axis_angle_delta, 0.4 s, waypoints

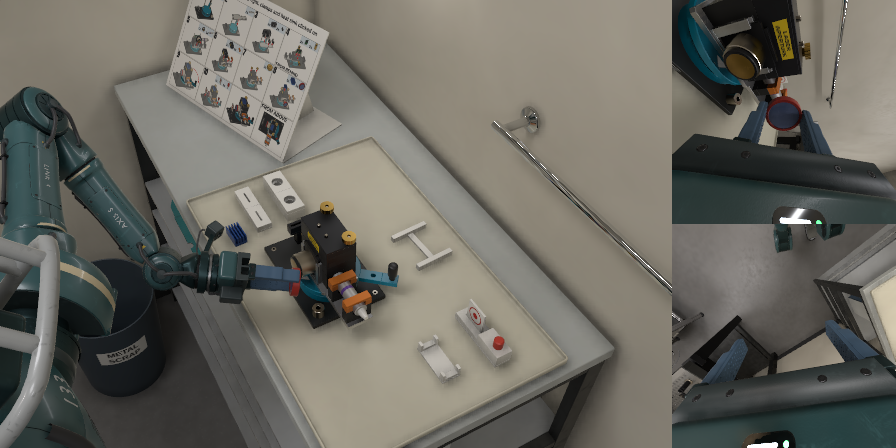R 371 -189 1167, 0 0 -100, 0 100 0, 110. L 360 413 978, 98 -2 -21, 18 -40 90, 46. Base. Camera 386 -375 1935, 5 69 -72, 100 -6 0

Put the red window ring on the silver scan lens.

right position: 0.0 0.0 0.0
left position: -2.7 2.9 -1.2; rotation: -0.65 -0.39 0.65 33.0; gripper: 3.6
base: 0.0 -0.1 0.0
